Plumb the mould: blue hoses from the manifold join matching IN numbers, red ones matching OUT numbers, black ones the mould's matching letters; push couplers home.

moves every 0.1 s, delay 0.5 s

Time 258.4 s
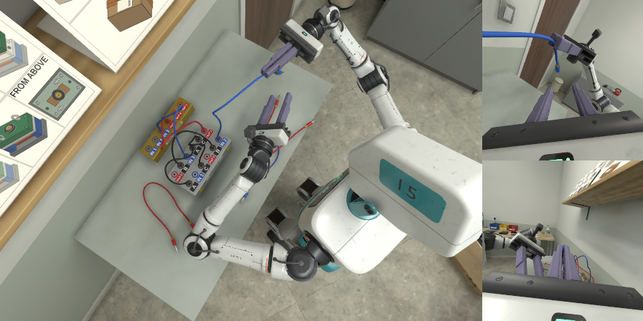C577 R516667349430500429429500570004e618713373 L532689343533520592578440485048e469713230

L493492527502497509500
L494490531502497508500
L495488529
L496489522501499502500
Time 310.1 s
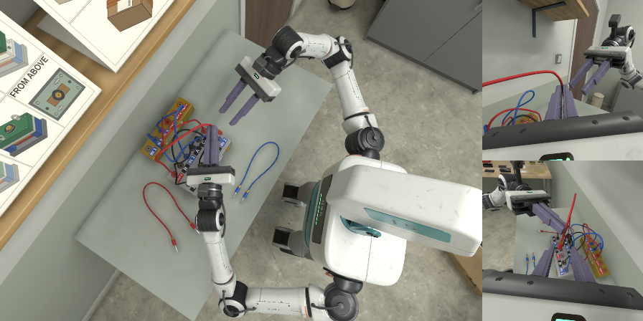C577 R490687323444567452436500576040e578691384 L479683314498507600598478504005e496721187

hold
hold
hold
hold
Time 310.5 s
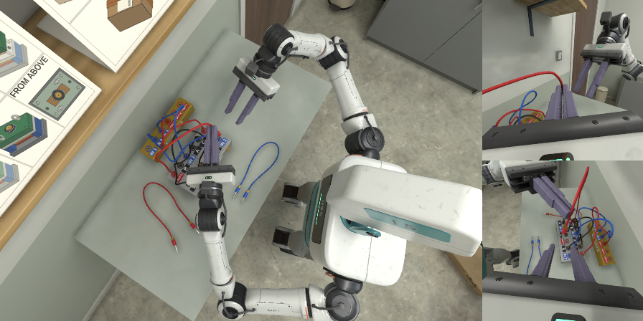C577 R493694326457579456431502572040e574689382 L478682314497511599599484505005e495717187

hold
L501499500
hold
hold
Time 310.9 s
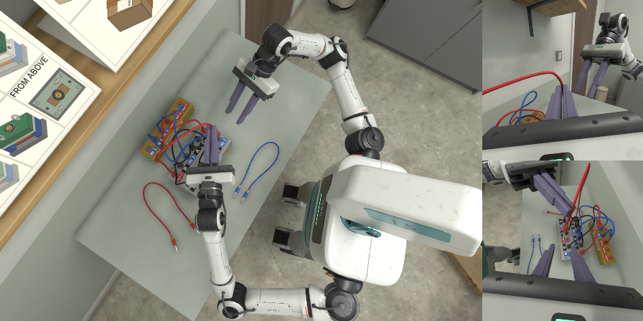C577 R494694327458580456430503572040e573689382 L478683314497511599599485505005e495717187

hold
R495501495501500498496
R489502489501500497500
R481503482500500496500
R476504478500501495500
R477504478
R480504481500500499500 L500500500
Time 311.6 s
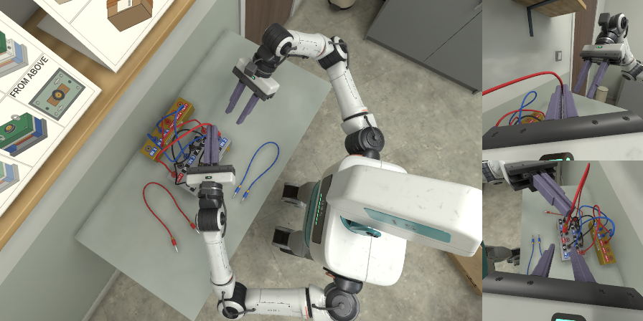C577 R494694327458580456430503572040e573689382 L479682314497511599599485505005e495717187

R486504488
R492503493
R497501496
R499500499
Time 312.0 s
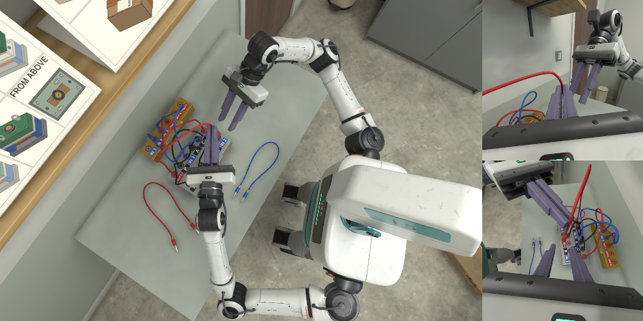C577 R486695320463582457431507572036e563686377 L478682314497511599599485505005e495717187

hold
R500500500500500500464
hold
hold
